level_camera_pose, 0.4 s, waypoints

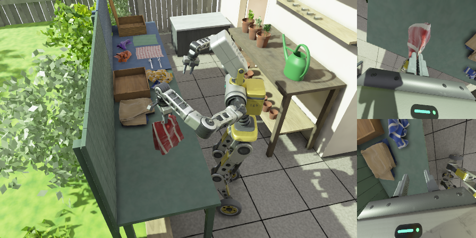R 38 978 1611, -25 97 5, 95 24 18, 40. L -100 941 1049, 0 100 0, -41 0 91, 4. Base. Camera 2112, -2 66 75, 100 3 0
R510744653475597505595524518040 L475735512500600500459500591004 B500500500

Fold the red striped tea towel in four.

R509744652474597505595524520040 L477735509500600500456500590006 B500500487
